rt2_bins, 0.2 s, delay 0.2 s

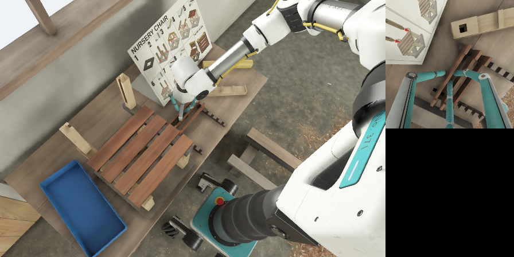R 453 -204 3, 1 0 -100, -100 0 -1, 24, tips 0 -20 199, 14 9 199, -15 9 199. Base. Camera 176 205 966, 18 -36 -92, -79 -60 8

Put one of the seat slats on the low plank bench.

0 128 129 144 128 128 128 221 128 128 128 128 128 128 128 128 128 128 128 128
